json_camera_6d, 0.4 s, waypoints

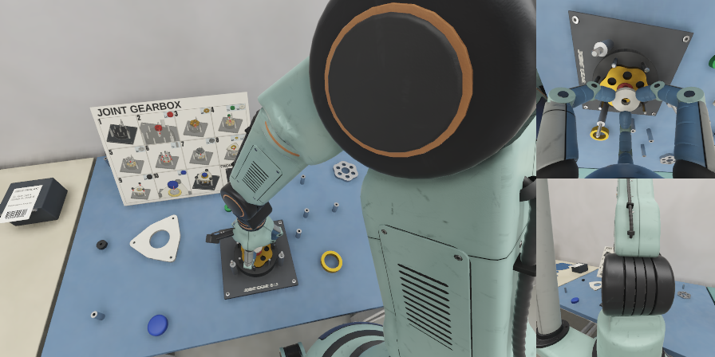R -33 173 654, 1 59 80, 20 -79 58, 32, tips 0 -24 132, 21 11 132, -21 12 131. Base. Camera 700, 0 -60 -80
{"arm": {"position": [-0.033, 0.173, 0.654], "rotation": [-0.980, -0.154, 0.122, 0.197, -0.789, 0.582], "gripper": 0.032, "thumb": [0.000, -0.024, 0.132], "index": [0.021, 0.011, 0.132], "middle": [-0.021, 0.012, 0.131]}, "base": [0.000, 0.000, 0.000]}

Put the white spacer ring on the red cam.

{"arm": {"position": [-0.032, 0.179, 0.662], "rotation": [-0.980, -0.154, 0.122, 0.197, -0.789, 0.582], "gripper": 0.017, "thumb": [0.000, -0.014, 0.127], "index": [0.007, 0.002, 0.122], "middle": [-0.007, 0.004, 0.123]}, "base": [0.000, 0.000, 0.000]}
